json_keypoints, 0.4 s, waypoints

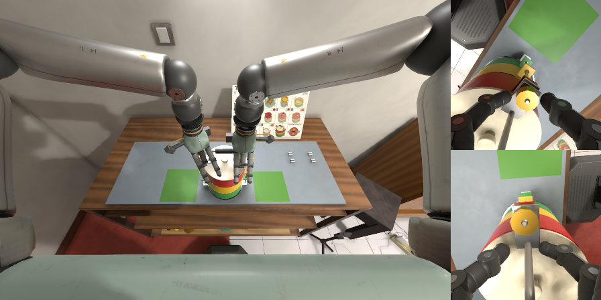R 460 -58 222, 1 1 -100, -100 -1 -1, 32, tips 0 -28 144, 23 97 134, 0 22 145, -23 100 131. L 454 96 230, 0 0 -100, 84 54 0, 33, tips 0 26 145, 23 -102 129, 0 -24 147, -23 -102 129. Base. Head 0 52. Camera 128 0 698, 61 0 -79, 0 -100 0
{"right": {"points": [458.5, -59.6, 341.5, 485.8, -58.2, 221.8, 433.8, -58.8, 221.3], "thumb": [0.0, -27.5, 143.6], "index": [23.0, 96.8, 134.2], "middle": [0.0, 22.2, 144.7], "ring": [-23.0, 100.5, 131.2]}, "left": {"points": [453.8, 95.5, 350.5, 476.2, 110.0, 230.5, 432.0, 81.4, 230.4], "thumb": [0.0, 25.9, 144.7], "index": [23.0, -102.3, 129.3], "middle": [0.0, -24.4, 146.6], "ring": [-23.0, -102.4, 129.2]}, "base": [0.0, 0.0, 0.000], "head": [-0.001, 0.907]}

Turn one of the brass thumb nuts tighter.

{"right": {"points": [458.8, -60.4, 330.8, 485.6, -59.1, 210.6, 429.6, -59.9, 211.1], "thumb": [0.0, -27.4, 144.6], "index": [23.0, 100.8, 130.4], "middle": [0.0, 25.2, 146.6], "ring": [-23.0, 100.7, 131.1]}, "left": {"points": [455.0, 95.5, 350.2, 472.9, 107.1, 230.3, 437.5, 84.3, 230.2], "thumb": [0.0, 20.8, 144.6], "index": [23.0, -101.8, 129.9], "middle": [0.0, -17.9, 146.6], "ring": [-23.0, -101.9, 129.7]}, "base": [-0.1, 0.0, 0.000], "head": [0.001, 0.907]}
